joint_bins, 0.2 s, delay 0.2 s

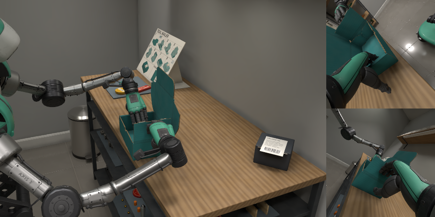R joints 50 30 -14 75 110 -82 -72, 585 -148 876, 9 66 -75, 9 74 67, 52, tips 15 17 124, 21 83 125, 4 83 125, -13 84 121, -28 91 109. L joints 67 21 -33 67 71 -93 -73, 614 131 801, 11 6 -99, 11 99 7, 95, tips 15 7 124, 21 -101 126, 4 -104 126, -12 -102 122, -28 -101 104. Torso joints 162. Base. Camera 216 -1054 1452, 37 83 -42, 91 -40 1

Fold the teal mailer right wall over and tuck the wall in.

130 124 121 129 120 133 132 75 128 127 128 128 125 128 128 125 128 128 125 128 128 122 128 128 128 128 128 128 128 128 255 128 128 128 128 128 128 127 128 127 128 128 128 128 128 128 128 128 128 128
